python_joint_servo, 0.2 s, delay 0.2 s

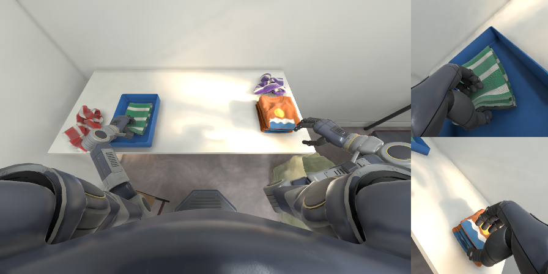R joints 47 19 22 105 59 -115 -67, 363 -392 178, 32 19 -93, 81 46 37, 44, tips 15 17 124, 21 76 126, 4 77 126, -13 77 122, -27 79 109. L joints 61 9 -25 91 36 -57 -43, 487 395 35, 25 0 -97, -97 0 -25, 44, tips 15 -17 124, 21 -76 125, 4 -77 125, -12 -77 122, -27 -79 109. Torso joints 624. Base. Head 0 62. Camera 97 0 666, 47 0 -88, 0 -100 0
right.servo_j([0.814, 0.324, 0.390, 1.825, 1.038, -2.008, -1.165])
right.gripper.move(0.044)
right.move_thumb(0.015, 0.017, 0.124)
right.move_index(0.021, 0.076, 0.126)
right.move_middle(0.004, 0.077, 0.126)
right.move_ring(-0.013, 0.077, 0.122)
right.move_little(-0.027, 0.079, 0.109)
left.servo_j([1.060, 0.151, -0.430, 1.580, 0.629, -1.002, -0.750])
left.gripper.move(0.044)
left.move_thumb(0.015, -0.017, 0.124)
left.move_index(0.021, -0.076, 0.125)
left.move_middle(0.004, -0.077, 0.125)
left.move_ring(-0.012, -0.077, 0.122)
left.move_little(-0.027, -0.079, 0.109)
torso.move(0.624)
base.move(0.000, 0.000, 0.000)
head.move(-0.001, 1.081)

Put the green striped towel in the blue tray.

right.gripper.move(0.045)
right.move_middle(0.004, 0.076, 0.125)
right.move_ring(-0.012, 0.076, 0.122)
right.move_little(-0.027, 0.078, 0.109)
left.servo_j([1.054, 0.161, -0.433, 1.599, 0.575, -1.064, -0.702])
left.move_index(0.021, -0.077, 0.125)
